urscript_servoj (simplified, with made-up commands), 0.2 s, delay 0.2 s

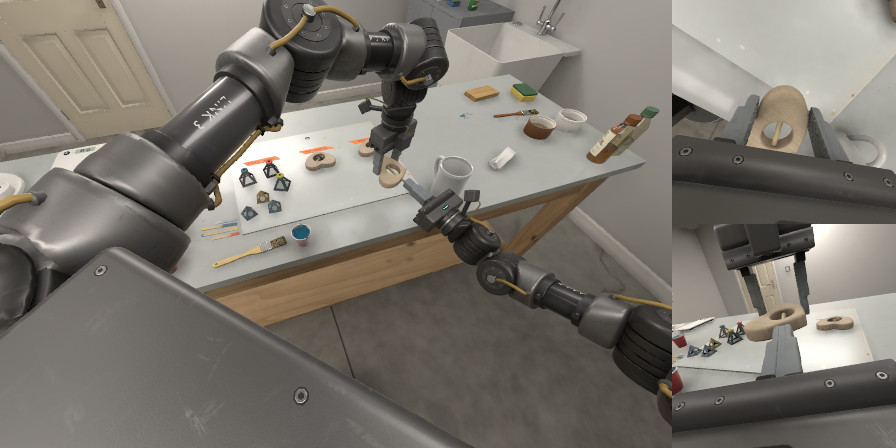R joints 61 17 -102 74 31 11 -111, 631 86 113, 42 90 11, 91 -42 0, 0. L joints 102 4 -122 52 -73 26 25, 667 164 122, 2 3 -100, 91 -41 0, 56. Torso joints 820. Camera 117 34 588, 54 27 -80, 45 -89 0
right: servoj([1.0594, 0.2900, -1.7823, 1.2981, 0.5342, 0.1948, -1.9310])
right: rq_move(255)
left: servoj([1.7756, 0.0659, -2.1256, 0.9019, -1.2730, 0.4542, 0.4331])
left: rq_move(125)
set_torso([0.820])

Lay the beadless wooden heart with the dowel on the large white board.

right: servoj([1.1013, 0.2815, -1.7916, 1.3278, 0.4712, 0.1307, -1.9193])
right: rq_move(254)
left: servoj([1.7731, 0.0635, -2.1144, 0.9039, -1.2680, 0.4715, 0.4307])
left: rq_move(148)
